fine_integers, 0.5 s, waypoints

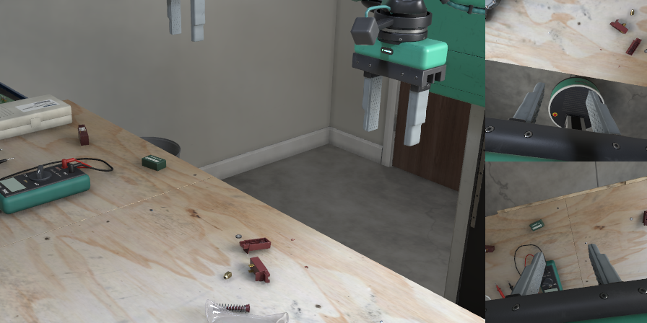R 653 -232 1195, 0 0 -100, 3 100 0, 59. L 655 229 1147, 0 0 -100, 0 -100 0, 57. Camera 1341 745 1458, -59 -70 -40, -77 64 1
65282,-23217,119513,-539,-31381,-3,5941,65480,22874,114665,31405,-2,78,5726

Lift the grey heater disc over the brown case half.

69743,-9854,106587,-8071,-30775,222,2441,66679,20170,112017,30681,111,1839,941
